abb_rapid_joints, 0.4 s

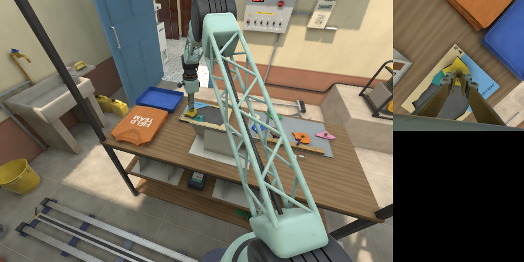R joints 4 61 72 0 47 88, 995 -65 77, 0 0 -100, 100 -3 0, 14. Torso joints 224. Base. Camera 57 186 826, 67 -21 -71, -30 -95 0
MoveAbsJ [3.8,60.9,71.6,-0.2,47.4,88.1], vmax, fine, tool0;
g_MoveTo 13.7;
Set_torso [224.2];
Set_base [0.0,0.0,0.0];

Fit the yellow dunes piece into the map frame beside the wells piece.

MoveAbsJ [3.8,62.2,71.6,-0.2,46.1,88.1], vmax, fine, tool0;
g_MoveTo 0.0;
Set_base [-0.1,-0.1,0.0];
